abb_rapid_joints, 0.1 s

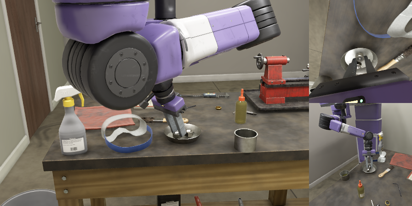R joints -29 97 -114 110 66 -71 110, 504 507 27, 30 22 -93, -59 81 0, 28. Torso joints 425. Camera 337 -514 504, 8 94 -34, 99 -10 -3
MoveAbsJ [-29.2,96.9,-114.3,109.9,65.7,-71.2,110.5], vmax, fine, tool0;
g_MoveTo 27.7;
Set_torso [424.8];

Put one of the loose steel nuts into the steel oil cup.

MoveAbsJ [-28.9,97.2,-113.8,109.9,66.3,-71.4,110.2], vmax, fine, tool0;
g_MoveTo 19.1;
